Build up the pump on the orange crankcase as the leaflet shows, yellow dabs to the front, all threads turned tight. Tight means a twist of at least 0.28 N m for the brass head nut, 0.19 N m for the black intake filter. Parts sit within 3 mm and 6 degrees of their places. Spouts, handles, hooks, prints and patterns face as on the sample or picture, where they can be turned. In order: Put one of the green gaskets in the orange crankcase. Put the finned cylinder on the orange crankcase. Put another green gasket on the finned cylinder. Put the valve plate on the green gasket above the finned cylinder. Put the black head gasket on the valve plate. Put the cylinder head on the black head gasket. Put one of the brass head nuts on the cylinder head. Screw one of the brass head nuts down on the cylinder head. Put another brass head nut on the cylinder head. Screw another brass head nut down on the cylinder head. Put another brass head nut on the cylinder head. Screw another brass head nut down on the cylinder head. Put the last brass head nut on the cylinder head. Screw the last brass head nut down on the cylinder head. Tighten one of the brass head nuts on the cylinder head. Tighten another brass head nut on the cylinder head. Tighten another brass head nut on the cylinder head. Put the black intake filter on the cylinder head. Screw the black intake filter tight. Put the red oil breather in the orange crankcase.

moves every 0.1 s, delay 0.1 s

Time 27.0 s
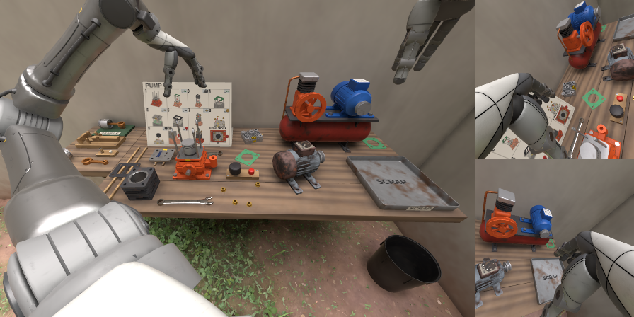C539 R578520342500600500566500575104t509490633i525612635m507613635r489613631e607495252 L461542383500600500434500425104t509510633i525388635m507387635r489387631e383546331 E541539

R500499498 L500499498
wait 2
R500500498e501499502 Le499498499
Re502497502 Le499497499
Re503496502 Le498497499
Re503495502 L500500499e498497498
Re503494502 Le498496498
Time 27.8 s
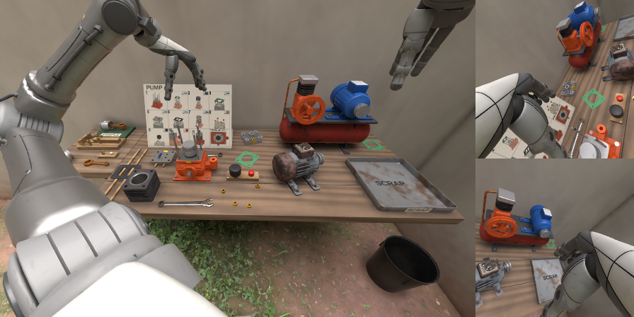C539 R578523342500600500566500575104t509490633i525612635m507613635r489613631e608496252 L461545383500600500434500425104t509510633i525388635m507387635r489387631e383548331 E541540

Re504493502 Le497495498
Re505493503 Le497494497
Re505491503 Le497493497
Re505490503 Le497494496
Re505490503 Le497493496
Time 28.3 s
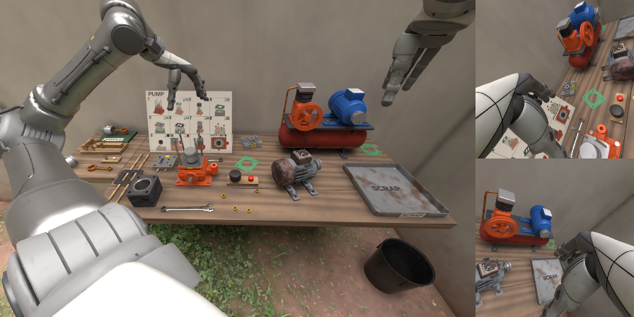C539 R578531342500600500566500575104t509490633i525612635m507613635r489613631e610500252 L461553384500600500434500425104t509510633i525388635m507387635r489387631e381554329 E541540

R500500499e505490503 Le496492495
Re505489503 Le496491495
Re505488503 Le496491494
Re505488503 Le497490494
Re505489503 Le497490494
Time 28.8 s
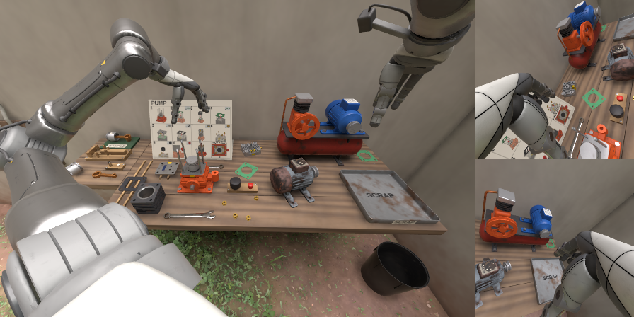C539 R578542342500600500566500575104t509490633i525612635m507613635r489613631e613505253 L460564384500600500434500425104t509510633i525388635m507387635r489387631e379561327 E541539

Re505489503 Le497490494
Re504488503 Le497489494
Re504489503 Le497489494
Re504490503 Le498490494
Re503489503 Le498490494
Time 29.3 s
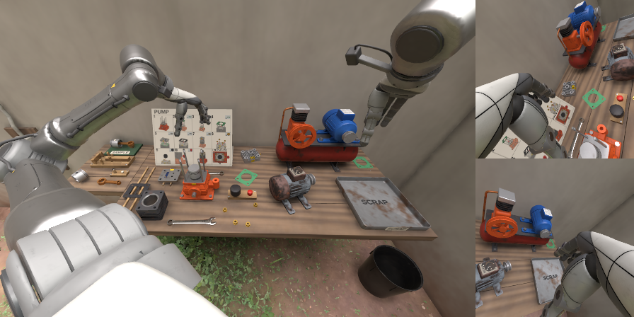C539 R578554342500600500566500575104t509490633i525612635m507613635r489613631e616510254 L461576383500600499434500425104t509510633i525388635m507387635r489387631e378567324 E541539

Re503490503 Le498489495
Re503491503 Le499490495
Re503490504 Le499489495
Re503489504 Le499488494
Re502490504 Le499488494
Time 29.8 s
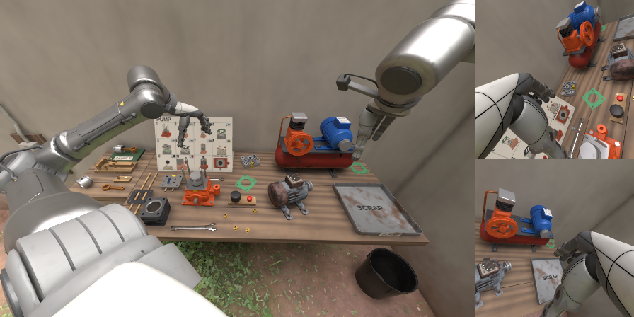C539 R578565342500600500566500575104t509490633i525612635m507613635r489613631e618516255 L461587383500600499434500425104t509510633i525388635m507387635r489387631e377573320 E541540

Re502491503 Le499490496
R500499498e501493503 Le500492497
Re501495502 L500498498e500493498
Re501496502 Le500494499
R501498498e500497502 Le501495499
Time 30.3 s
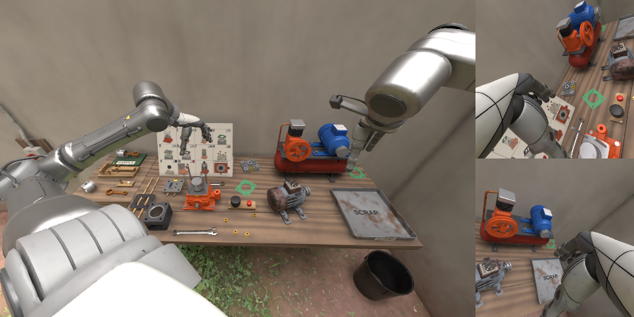C539 R578573342500600500566500575104t509490633i525612635m507613635r489613631e619519256 L460595383500600499434500425104t509510633i525388635m507387635r489387631e376577318 E541539

Re500497502
L500498498
hold
hold
hold
B501500502
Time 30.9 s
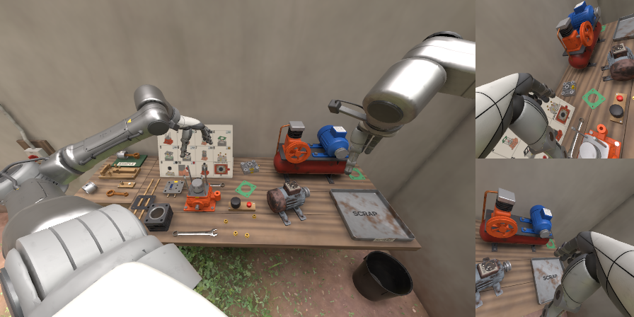C539 R579575342500600500566500575104t509490633i525612635m507613635r489613631e619520256 L460597383500600500434500425104t509510633i525388635m507387635r489387631e376578317 E541539

B505498509
B511495521
L501499500 B518493534
B524491546
B529489557
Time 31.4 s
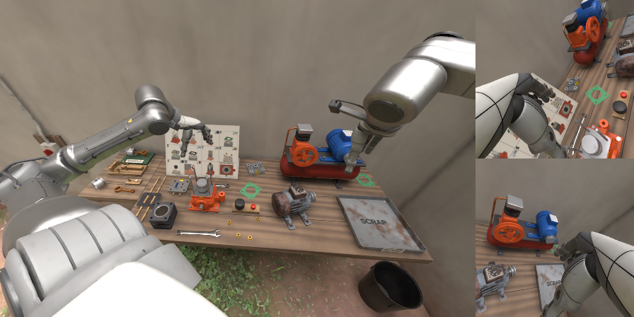C539 R579575342500600500566500575104t509490633i525612635m507613635r489613631e619520254 L461597384500600500434500425104t509510633i525388635m507387635r489387631e377578319 E541540

B534487566
B538486573
B541485578
B543485581
B543485582
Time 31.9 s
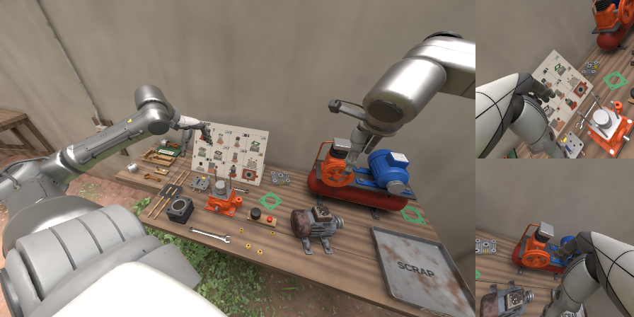C539 R579575342500600500566500575104t509490633i525612635m507613635r489613631e618520251 L461597384500600500434500425104t509510633i525388635m507387635r489387631e377578320 E541539

B542485581
B540485578
B538486572
B534488564
B528489554
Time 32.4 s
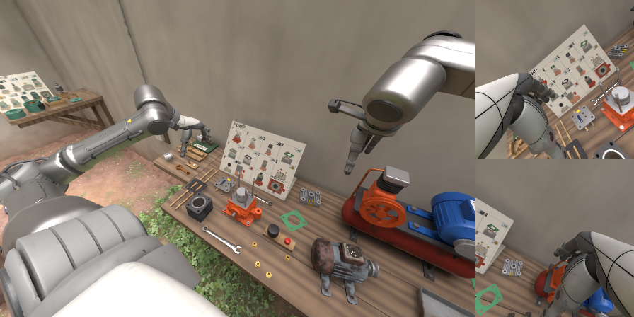C539 R578575342500600500566500575104t509490633i525612635m507613635r489613631e618520252 L460597383500600500434500425104t509510633i525388635m507387635r489387631e376578318 E541539

B522491544
B516493532
B510496519
hold
hold
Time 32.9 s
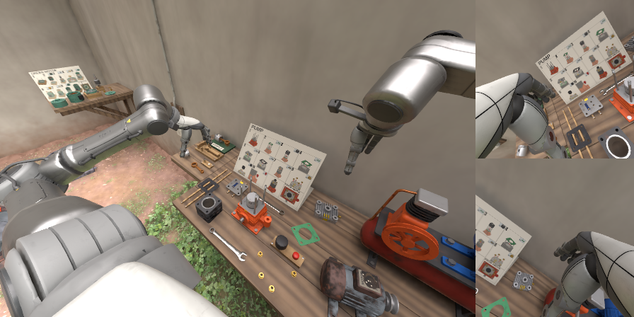C540 R578575341500600500566500575104t509490633i525612635m507613635r489613631e618520255 L460597383500600500434500425104t509510633i525388635m507387635r489387631e376578316 E541539

hold
hold
hold
hold
R499500498500500501500
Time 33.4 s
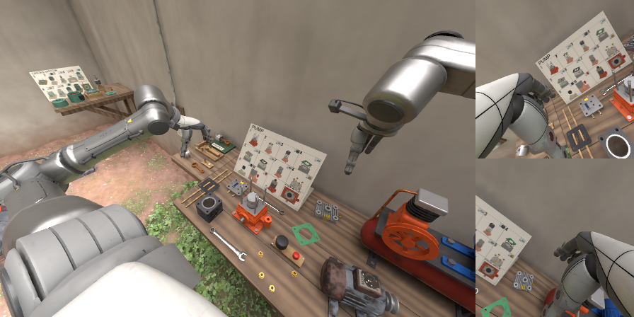C539 R579575342500600500566500575104t509490633i525612635m507613635r489613631e619520256 L461597383500600500434500425104t509510633i525388635m507387635r489387631e376578317 E541539

R497500494500500503500
R493502490499500507500e504502496
R489504486498500512500e507503493
R484505482497501518500e510505490
R480504478496501522500e513507486
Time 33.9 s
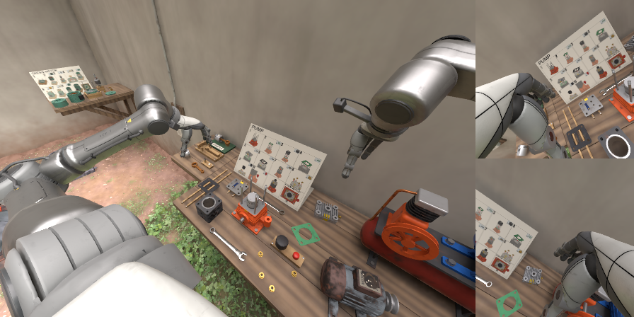C539 R574577338488599498565510575104t509490633i525612635m507613635r489613631e621521254 L461597383500600500434500425104t509510633i525388635m507387635r489387631e376578317 E541539

R476500474496502527500e516509482
R472495471495504531500e517509479
R469487469494506535500e518509476
R468479468493509539500e519511473
R470468469492511542500e520511469
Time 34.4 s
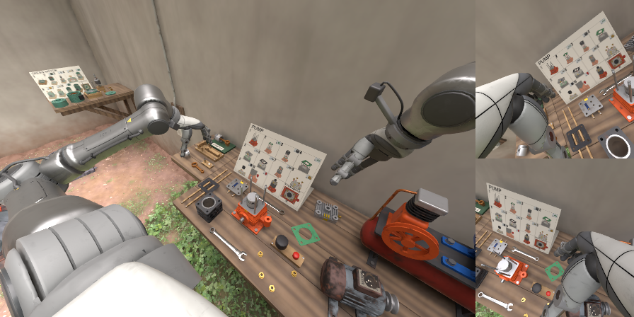C539 R558574325440580493555547569104t509490633i525612635m507613635r489613631e629523244 L460597383500600500434500425104t509510633i525388635m507387635r489387631e376578317 E541540

R475457472491513544500e519509466
R482447476491515545500e517509465
R490439481490517545500e516509463
R501434487489518545500e514508463
R512433493487520545500e512505462
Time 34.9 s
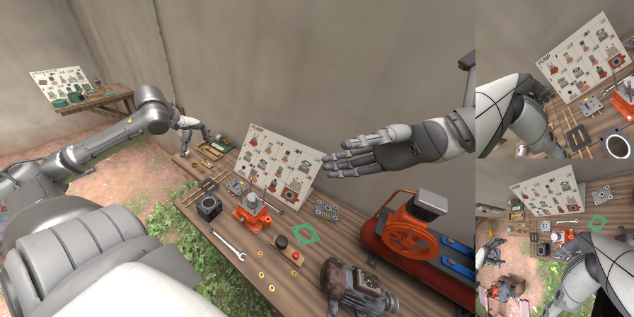C539 R547547314402517508519586548104t509490633i525612635m507613635r489613631e638526226 L460597384500600499434500425104t509510633i525388635m507387635r489387631e376578317 E541539

R523434498486521545500e510504462
R534440502486522543500e509505461
R543448505485523541500e507506463
R550458506484523539500e505505464
R555470506483522537500e503503465
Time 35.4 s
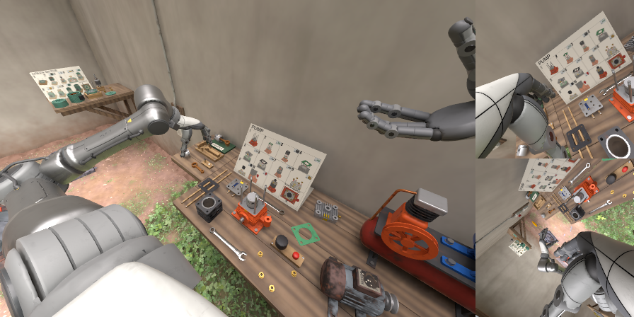C539 R563514317424456547466590528104t509490633i525612635m507613635r489613631e642527207 L460597384500600500434500425104t509510633i525388635m507387635r489387631e376578317 E541539

R557482505482521534500e501501467
R555492504482520531500e500500470
R552501501483519529500e499501472
R547508499484517525500e499502475
R541512496485515522500e498502478
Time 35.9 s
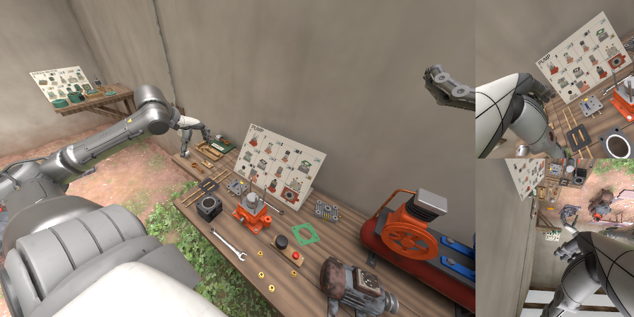C539 R592509321475448581430568522104t509490633i525612635m507613635r489613631e642527190 L460597384500600500434500425104t509510633i525388635m507387635r489387631e376578317 E541539

R534513495486513519500e498500481
R528513495488511515500e498500485
R520511495491508511500e498499489
R514509496494505508500e499500493
R507505496497503505500e499500496
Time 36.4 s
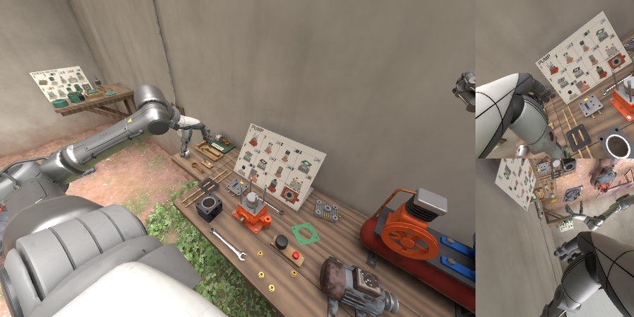C539 R608516320504463593417551524104t509490633i525612635m507613635r489613631e641527181 L460597384500600500434500425104t509510633i525388635m507387635r489387631e376578317 E541540

R503501497e500501499
hold
hold
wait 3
R499499497
hold
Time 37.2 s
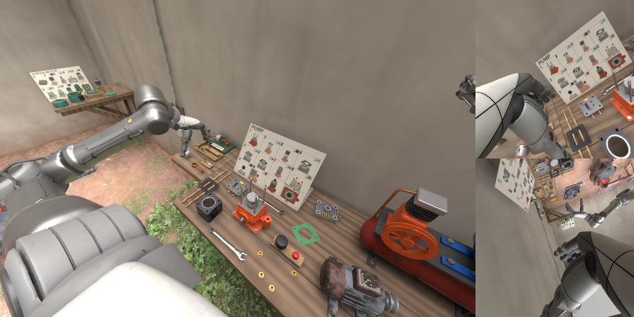C539 R610517320507465593416549525104t509490633i525612635m507613635r489613631e641527179 L460597384500600500434500425104t509510633i525388635m507387635r489387631e376578317 E541539

hold
R500499498
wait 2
R503500498499501501500
R516505496496505506500
R539514492490512516500
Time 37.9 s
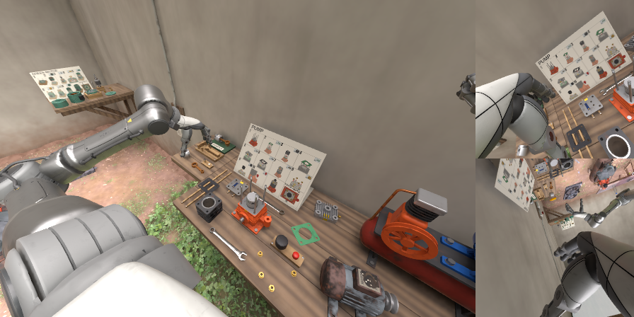C539 R610517319507465593416549525104t509490633i525612635m507613635r489613631e641527179 L460597384500600500434500425104t509510633i525388635m507387635r489387631e376578317 E541539

R563528483483520527500
R582542470478528538500
R589556453474534547500e489507459
R585568435471538553500e485505456
R570574419470540558500e481500455
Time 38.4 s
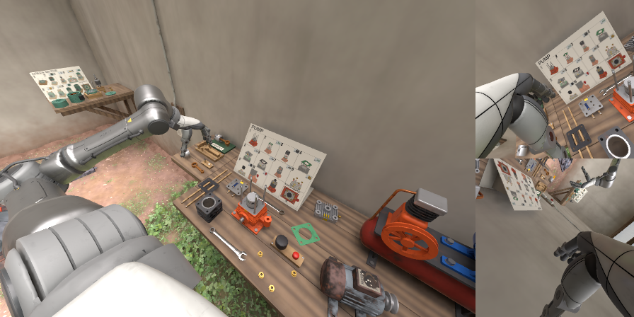C539 R644535308550509586414514548104t509490633i525612635m507613635r489613631e637529165 L460597384500600500434500425104t509510633i525388635m507387635r489387631e376578317 E541539

R548573408471541559500e477493457
R525564405473540557500e475489461
R504551410475538552500e476486469
R489536422478533545500e478485475
R482522439482527536500
